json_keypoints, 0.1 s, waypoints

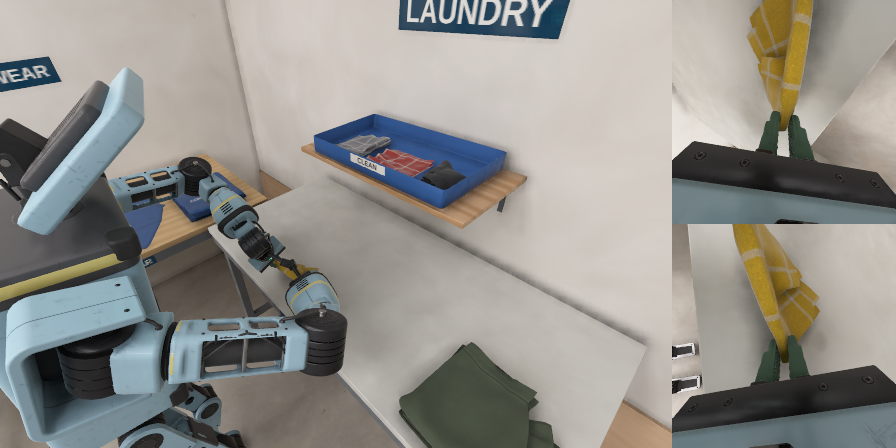R 487 -27 36, 36 55 -75, 90 1 43, 12. L 446 104 95, 39 35 -85, -91 -1 -42, 14. Base. Camera 113 -701 860, 48 64 -59, 77 -63 -6
{"right": {"points": [444.5, -93.7, 126.0, 472.7, -27.6, 28.5, 501.8, -27.3, 42.5]}, "left": {"points": [399.3, 61.1, 196.5, 431.0, 103.6, 87.5, 461.8, 103.8, 101.9]}, "base": [0.0, 0.0, 0.000]}

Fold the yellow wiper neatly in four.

{"right": {"points": [429.5, -98.4, 127.6, 461.8, -36.7, 29.0, 485.4, -36.2, 40.5]}, "left": {"points": [384.9, 60.5, 190.9, 420.9, 98.1, 81.9, 445.5, 98.5, 93.7]}}
